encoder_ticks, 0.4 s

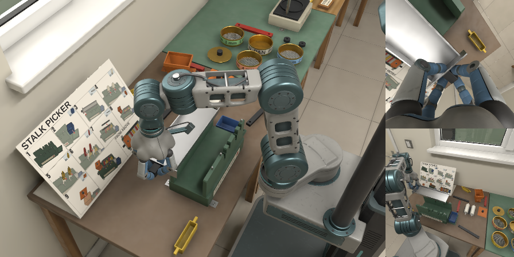R joints -61 31 5 98 -3 77 -57, 437 328 212, 1 2 -100, 0 100 2, 27, tips 0 -23 157, 16 0 156, 0 24 158, -17 0 156. Torso joints 508. Camera 43 846 1115, 31 -58 -75, -88 -47 0
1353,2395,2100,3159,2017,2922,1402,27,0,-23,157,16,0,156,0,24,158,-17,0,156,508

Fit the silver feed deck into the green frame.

1330,2445,1936,3352,2054,2905,1340,13,0,13,132,-27,1,118,0,-28,110,27,1,117,509
